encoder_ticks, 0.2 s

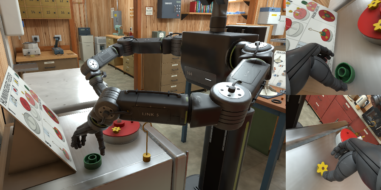R joints 86 56 -101 89 126 -70 -87, 476 -229 47, 0 0 -100, -33 94 0, 45, tips 13 10 104, 17 68 105, 3 68 105, -10 68 103, -24 70 91. L joints 74 28 -75 68 90 -57 -27, 634 84 61, 0 0 -100, -50 86 0, 74, tips 12 4 104, 17 -83 106, 3 -83 106, -11 -83 102, -23 -83 88. Torso joints 705. Base. Camera 757 639 443, -45 -82 -35, -88 48 1
3027,2684,904,3062,3482,1249,1053,45,13,10,104,17,68,105,3,68,105,-10,68,103,-24,70,91,2888,2369,1190,2819,3072,1403,1743,74,12,4,104,17,-83,106,3,-83,106,-11,-83,102,-23,-83,88,705,0,0,2048

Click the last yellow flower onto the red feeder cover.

2996,2684,902,3041,3477,1268,1031,45,13,10,104,17,68,105,3,68,105,-10,68,103,-23,70,91,2888,2369,1190,2819,3072,1403,1743,74,13,4,104,17,-83,106,3,-83,106,-11,-83,102,-23,-83,88,705,0,0,2048
